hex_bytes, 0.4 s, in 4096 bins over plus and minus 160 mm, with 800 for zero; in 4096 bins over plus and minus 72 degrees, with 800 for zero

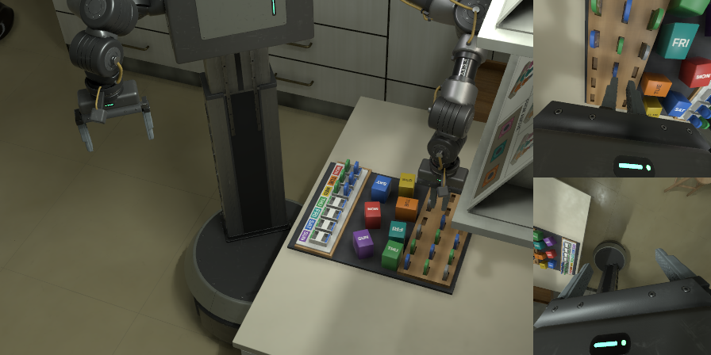R -368 1085 1187, 0 100 0, -98 0 -22, 110. L 318 1510 1354, -1 100 0, -92 -1 40, 16. Base. Camera 1606, -5 71 70, 100 7 0

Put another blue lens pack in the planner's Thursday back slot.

8008008008008008000008087569F2800800800D9F800800800
